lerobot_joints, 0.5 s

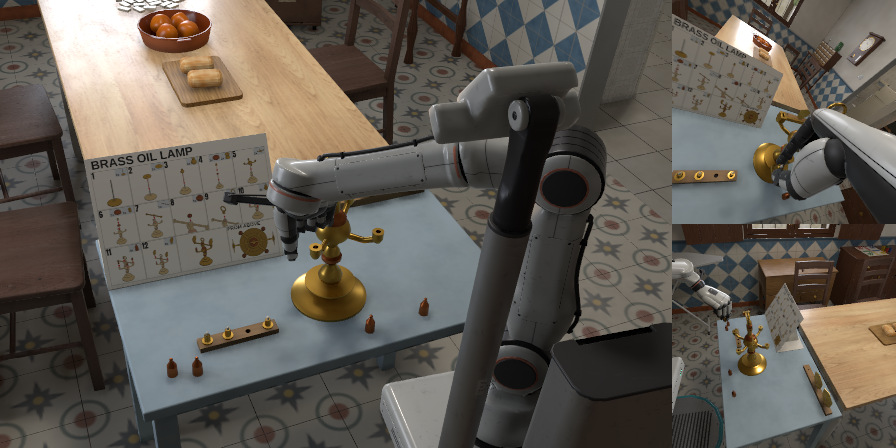R joints -57 -5 119 -65 75 77, 423 302 1025, 5 -1 -100, 93 -36 5, 0, tips 21 50 176, 23 78 178, 9 63 90, -15 60 80, -31 59 72. Torso joints 462. Camera -686 578 1975, 75 -24 -62, -27 -96 5
{"j1.pos": -56.7, "j2.pos": -5.5, "j3.pos": 119.3, "j4.pos": -65.5, "j5.pos": 75.4, "j6.pos": 76.7, "grip.pos": 0, "thumb_x.pos": 21.1, "thumb_y.pos": 50.0, "thumb_z.pos": 176.2, "index_x.pos": 22.9, "index_y.pos": 78.1, "index_z.pos": 178.2, "middle_x.pos": 9.3, "middle_y.pos": 63.4, "middle_z.pos": 89.5, "ring_x.pos": -14.5, "ring_y.pos": 59.9, "ring_z.pos": 79.7, "little_x.pos": -31.2, "little_y.pos": 59.2, "little_z.pos": 72.0, "t1.pos": 462.1}

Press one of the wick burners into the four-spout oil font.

{"j1.pos": -48.0, "j2.pos": -5.1, "j3.pos": 117.8, "j4.pos": -65.6, "j5.pos": 76.6, "j6.pos": 74.0, "grip.pos": 0, "thumb_x.pos": 23.2, "thumb_y.pos": 66.7, "thumb_z.pos": 170.6, "index_x.pos": 25.7, "index_y.pos": 61.2, "index_z.pos": 171.6, "middle_x.pos": 9.2, "middle_y.pos": 62.7, "middle_z.pos": 90.0, "ring_x.pos": -14.7, "ring_y.pos": 59.5, "ring_z.pos": 79.8, "little_x.pos": -30.5, "little_y.pos": 58.8, "little_z.pos": 72.3, "t1.pos": 462.1}
